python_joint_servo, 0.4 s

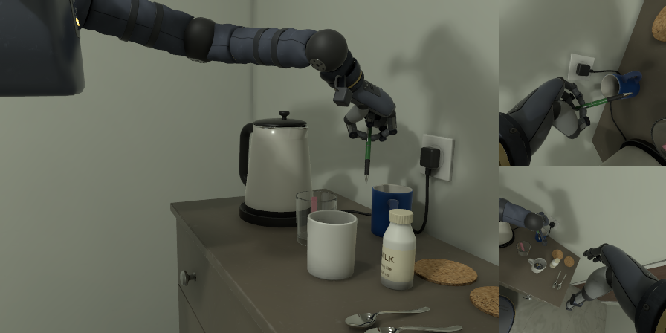R joints 6 135 32 129 -63 61 -124, 385 -215 1461, 0 0 -100, 100 0 0, 96, tips 15 -12 123, 21 106 124, 4 106 125, -13 107 122, -28 104 102. L joints 75 9 -88 73 28 -79 38, 673 40 1142, 19 51 -84, -93 36 0, 0, tips 18 -35 105, 20 -56 108, 7 -45 63, -10 -43 56, -22 -41 51. Torso joints 925. Camera 107 -774 1277, 35 92 -19, 93 -35 0
right.servo_j([0.104, 2.359, 0.551, 2.251, -1.103, 1.072, -2.158])
right.gripper.move(0.096)
right.move_thumb(0.015, -0.012, 0.123)
right.move_index(0.021, 0.106, 0.124)
right.move_middle(0.004, 0.106, 0.125)
right.move_ring(-0.013, 0.107, 0.122)
right.move_little(-0.028, 0.104, 0.102)
left.servo_j([1.314, 0.162, -1.531, 1.273, 0.491, -1.378, 0.666])
left.gripper.move(0.000)
left.move_thumb(0.018, -0.035, 0.105)
left.move_index(0.020, -0.056, 0.108)
left.move_middle(0.007, -0.045, 0.063)
left.move_ring(-0.010, -0.043, 0.056)
left.move_little(-0.022, -0.041, 0.051)
torso.move(0.925)

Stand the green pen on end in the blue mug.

right.servo_j([0.103, 2.360, 0.551, 2.252, -1.104, 1.070, -2.156])
left.servo_j([1.358, 0.130, -1.638, 1.193, 0.415, -1.223, 0.513])
left.gripper.move(0.001)
left.move_thumb(0.019, -0.042, 0.103)
left.move_index(0.021, -0.048, 0.104)
left.move_middle(0.007, -0.045, 0.064)
left.move_ring(-0.010, -0.043, 0.057)
